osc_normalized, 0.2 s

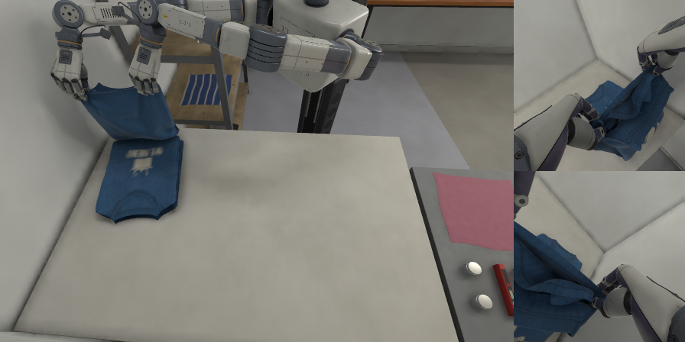R 785 -297 1093, 18 -5 -98, 65 76 8, 1, tips 19 39 125, 21 56 126, 4 54 126, -13 48 122, -27 49 109. L 620 -184 1107, 6 -28 -96, -84 -53 10, 1, tips 14 -42 122, 16 -59 125, 4 -57 125, -13 -52 122, -28 -54 109. Base. Camera 778 566 1641, -34 -42 -84, -76 65 -2

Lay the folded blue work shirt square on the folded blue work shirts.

[0.044, 0.064, -0.080, 0.078, -0.035, -0.002, 1.00, 0.000, 0.000, 0.000, 0.000, 0.000, 0.000, 0.000, 0.000, 0.000, 0.000, 0.000, 0.000, 0.000, 0.000, 0.000, 0.054, 0.073, -0.067, 0.067, -0.012, 0.010, 1.00, 0.000, 0.000, 0.000, 0.000, 0.000, 0.000, 0.000, 0.000, 0.000, 0.000, 0.000, 0.000, 0.000, 0.000, 0.000, 0.000, 0.000, 0.000]
